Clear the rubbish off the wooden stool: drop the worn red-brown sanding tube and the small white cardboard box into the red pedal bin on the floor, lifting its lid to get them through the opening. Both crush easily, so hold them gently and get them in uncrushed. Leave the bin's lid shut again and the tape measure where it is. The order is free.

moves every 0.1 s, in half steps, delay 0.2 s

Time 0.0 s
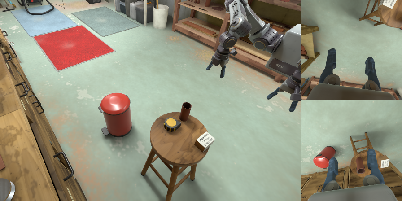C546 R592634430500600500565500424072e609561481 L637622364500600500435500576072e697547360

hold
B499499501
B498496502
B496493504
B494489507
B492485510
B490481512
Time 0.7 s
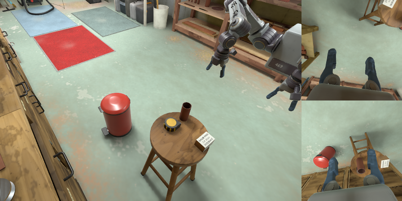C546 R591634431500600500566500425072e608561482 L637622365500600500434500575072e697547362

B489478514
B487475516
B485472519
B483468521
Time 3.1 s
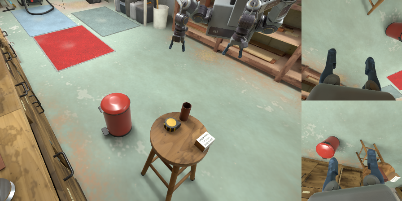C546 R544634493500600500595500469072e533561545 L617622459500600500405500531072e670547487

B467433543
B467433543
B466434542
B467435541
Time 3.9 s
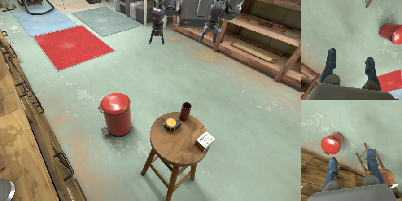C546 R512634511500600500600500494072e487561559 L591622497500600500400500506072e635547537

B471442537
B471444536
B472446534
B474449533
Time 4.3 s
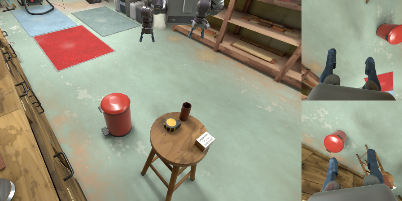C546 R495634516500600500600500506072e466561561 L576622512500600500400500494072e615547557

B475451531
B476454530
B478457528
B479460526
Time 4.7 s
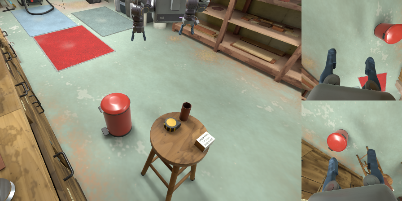C546 R482634519500600500599500515072e447561561 L563622522500600500401500485072e596547572

B480462524
B482465522
B484469520
B486473517
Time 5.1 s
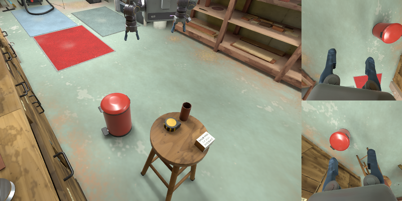C546 R469634521500600500597500524072e432561560 L549622532500600500403500476072e580547583

B487476515
B489479513
B489487511
B489494509
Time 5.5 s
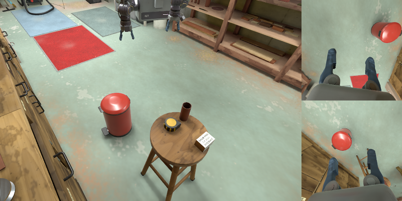C546 R461634522500600500596500529072e422561558 L540622536500600500404500471072e568547589

B491498507
B495499504
hold
hold
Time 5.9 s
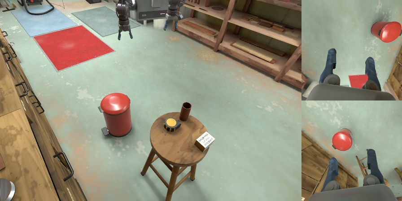C546 R459634524500600500595500532072e419561559 L538622541500600500405500468072e564547594

hold
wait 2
R500502500 L500502500
R500508500e500508500 L500508500e500508500
R500516500e500518500 L500516500e500518500
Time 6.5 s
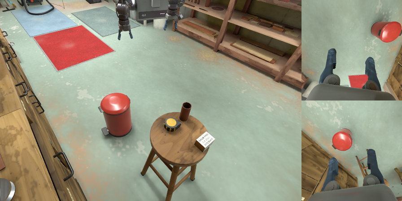C546 R459634524500600500595500532072e419561559 L538622541500600500405500468072e564547595

R500526500e500526500 L500526500e500526500
R500534500e500534500 L500534500e500534500
R500540500e500542500 L500540500e500542500
R500548500e500548500 L500548500e500548500
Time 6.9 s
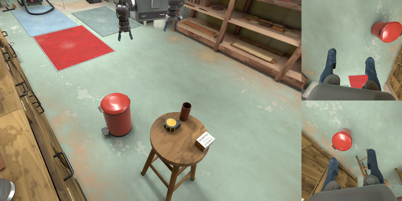C546 R459636524500600500595500532072e419563559 L538624541500600500405500468072e564550594

R500556500e500552500 L500556500e500552498
R500564500e500556496 L500564500e502556496
R500562500e500556498 L500562500e502556496
R500558500e500556498 L500558500e502554498
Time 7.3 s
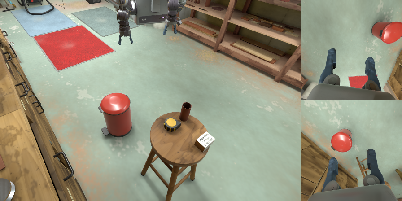C546 R459644524500600500595500532072e419571559 L538632541500600500405500468072e564557594

R500554500e500554500 L500554500e500552500
R500552500e500552500 L500552500e500552500
R500552500e500552500 L500552500e500552500
R500550500e500552502 L500550500e500552502
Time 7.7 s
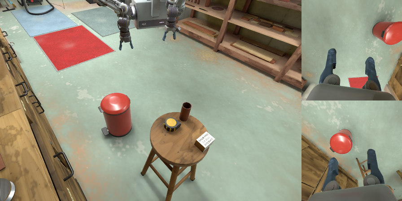C546 R459654524500600500595500532072e419580558 L538642541500600500405500468072e564567594

R500552500e500554502 L500552500e500552502
R500552500e500554500 L500554500e500554502
R500556500e500554500 L500556502e500554500
R500554500e500554500 L500554500e500554500
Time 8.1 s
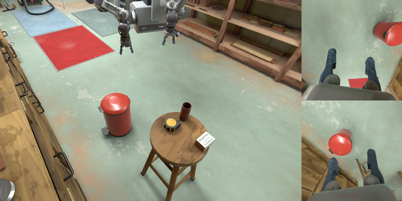C546 R459663524500600500595500532072e419589558 L538651541500600500405500468072e564575594

R500552500e500554500 L500552500e500554500
R500554500e500554500 L500554500e500554500
R500554500e500554500 L500554500e500554500
R500554500e500554500 L500552500e500554500
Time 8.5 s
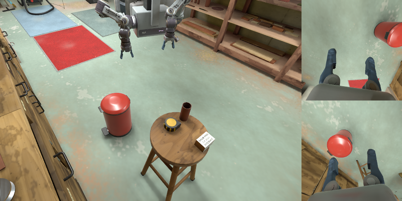C546 R459671524500600500595500532072e419598558 L538659541500600500405500468072e564585594

R500554500e500554500 L500554500e500554500
R500554500e500554500 L500554500e500554500
R500554500e500554500 L500554500e500554500
R500552500e500554500 L500552500e500554500
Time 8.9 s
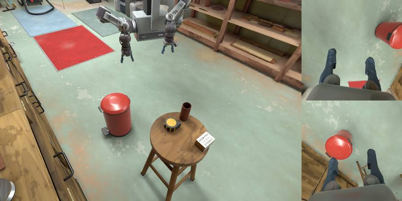C546 R459680524500600500595500532072e419607558 L538668541500600500405500468072e564594594

R500554500e500554500 L500554500e500554500
R500554500e500554500 L500554500e500554500
R500552500e500554502 L500554500e500554500
R500554500e500554500 L500554500e500554500
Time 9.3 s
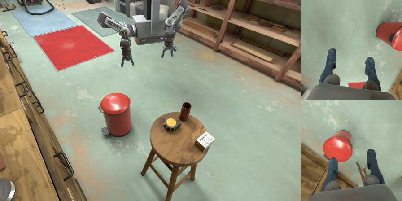C546 R459690524500600500595500532072e419616558 L538678541500600500405500468072e564603594

R500552500e500554500 L500552500e500554500
R500554500e500554500 L500554500e500554500
R500554500e500554500 L500554500e500554500
R500554500e500554500 L500554500e500554500
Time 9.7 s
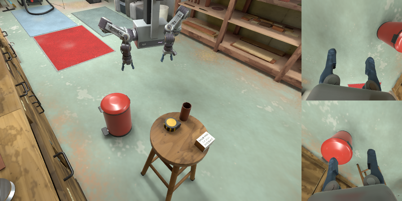C546 R459699524500600500595500532072e419625558 L538687541500600500405500468072e564612594

R500554500e500554500 L500554500e500554500
R500554500e500554500 L500552500e500554500
R500554500e500554500 L500554500e500554500
R500554500e500554500 L500554500e500554500
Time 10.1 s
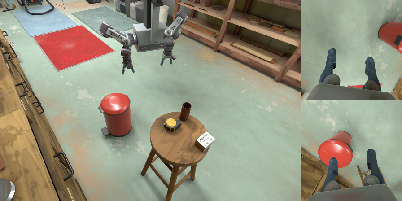C546 R459708524500600500595500532072e419634558 L538696541500600500405500468072e564621594

R500554500e500554500 L500554500e500554500
R500554500e500554500 L500554500e500554500
R500552500e500554500 L500552500e500554500
R500554500e500554500 L500554500e500554500
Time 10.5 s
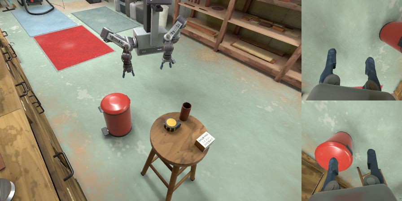C546 R459716524500600500595500532072e419644558 L538704541500600500405500468072e564630594

R500552500e500554502 L500552500e500552502
R500548500e500552502 L500550500e500552502
R500542500e500548504 L500542500e498550506
R500534500e500540504 L500534500e498542504
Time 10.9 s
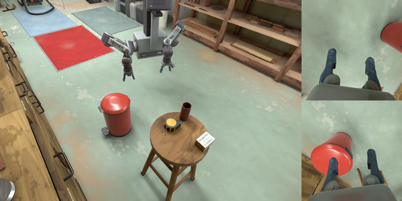C546 R459725524500600500595500532072e419653558 L538713541500600500405500468072e564639594

R500526500e500530502 L500524500e500530504
R500516500 L500516500e500518500
hold
hold
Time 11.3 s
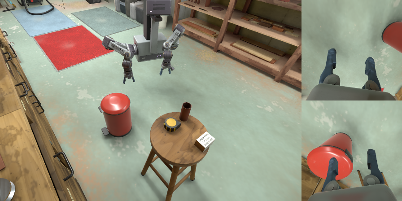C546 R459733524500600500595500532072e419660559 L538721541500600500405500468072e564646595

hold
L500502500
R500508500e500506500 L500508500e500506500
R500524500e500522500 L500522500e500522500
R500542500e500540500 L500540500e500540500
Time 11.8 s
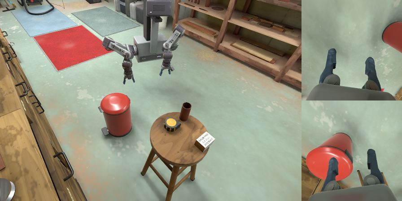C546 R459734524500600500595500532072e419661559 L538722541500600500405500468072e564647595

R500554500e500552500 L500554500e500552498
R500558500e500556498 L500560500e500556498
R500552500e500554500 L500554500e500554500
R500538500e500542502 L500538500e500542502
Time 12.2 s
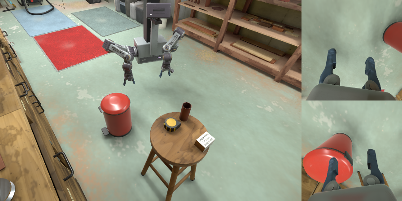C546 R459739524500600500595500532072e419666559 L538727541500600500405500468072e564653594

L500520500
hold
hold
hold
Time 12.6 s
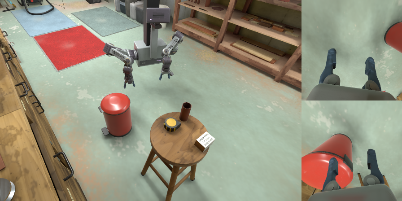C546 R459746524500600500595500532072e419674559 L538734541500600500405500468072e564660595

R494508504502498502495
R486516507506494504484
R473530512509490511500
R465538516513486515472
R457546519515482517500e513502487
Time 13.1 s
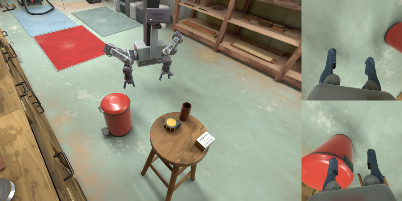C546 R458747524499600501594501533072e419674559 L538735541500600500405500468072e564660594

R453550521517480517480e519498487
R446554525519478519500e519500485
R440556528521476519500
R432558534525472520500
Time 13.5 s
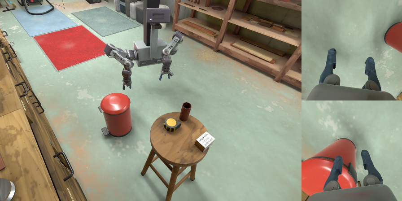C546 R453753526491599508591505541045e421674557 L538735541500600500405500468072e564660594

R425562537527470520500
R419560539529468518500
R417560539529468516500
R413558541531468512500
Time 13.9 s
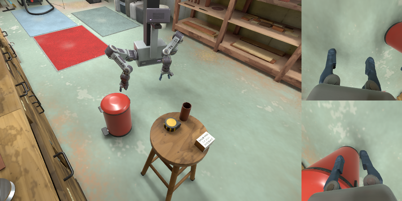C546 R441764532476595519582509556038e423676553 L538735541500600500405500468072e564660594

R409558538532466508500
R406558536530464504500
R402562532526464500500
R396566521520462493500
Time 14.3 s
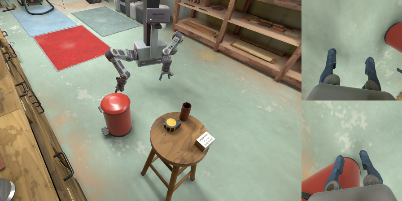C546 R426774539465589531569503572038e424682549 L538735541500600500405500468072e564660594

R395568507515460489500e460544505
R399566488503460482500
R406562468493462480500
R419554449483466479500
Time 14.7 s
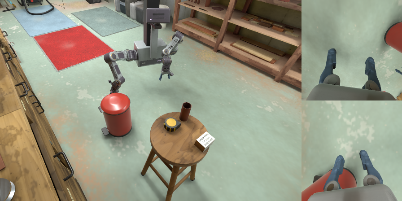C546 R410785543460585534552490585038e420688548 L538735541500600500405500468072e564660595

R434544434475468478500
R447532422469470478500
R457522419467472480500
R472512440475480486500
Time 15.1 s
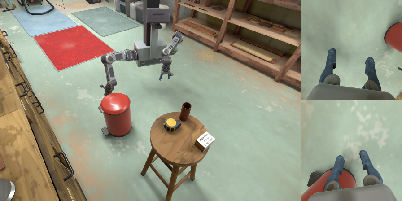C546 R395795536465591522532489594038e412694552 L538735541500600500405500468072e564660595

hold
R497502486
hold
hold
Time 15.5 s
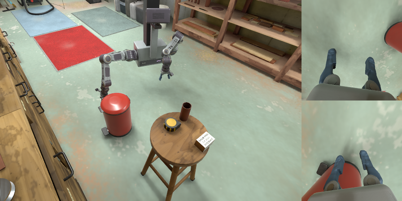C546 R389798526472596505520500598038e408696555 L538735541500600500405500468072e564660595

hold
hold
R494500472488492495500
R486498443477484488500
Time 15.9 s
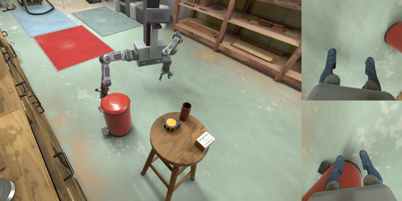C546 R389798525472596504519501598038e407696556 L538735541500600500405500468072e564660594

R481492421467478486500
R481486415463474484500e470512532
R485478413461474485500e470514532
R489474415461474485500
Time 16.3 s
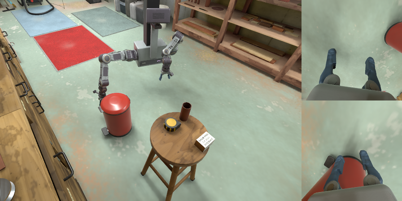C546 R387798516478597490511513599038e405696557 L538735541500600500405500468072e564660595

R495466420461476485500
R499458422461476485500e489498517
R501452424461474485500e497492508
R505448428461474487500e502490500
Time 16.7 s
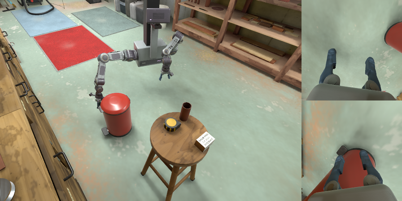C546 R386793502490594466499534594038e401698562 L538735541500600500405500468072e564660594

R508440434461474487500e502488502
R514434441461474487500e502488502
R516430445461474485500e502492502
R517428451461474485500e502496500
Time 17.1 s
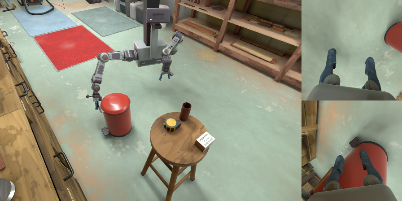C546 R387784491503584446489554584038e401697563 L538735541500600500405500468072e564660594

R521424459461472487500e500498500
R522422467463472488500e498500504
R524420475463472488500e496502508
R525420482465472488500e493504510
